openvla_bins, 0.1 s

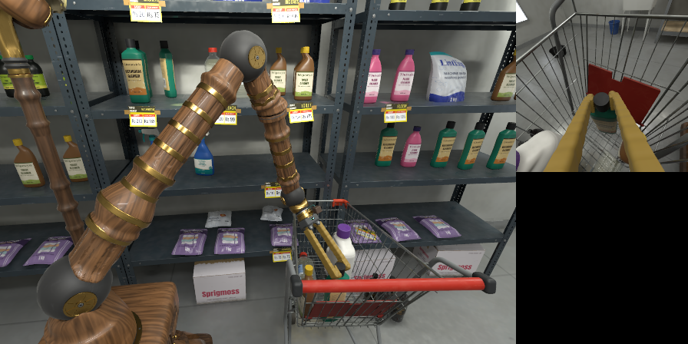R 299 356 944, 51 82 -26, -75 28 -60, 37. Camera 1439, 0 -91 -42

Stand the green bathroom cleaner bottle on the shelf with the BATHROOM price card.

129 120 124 128 123 126 49
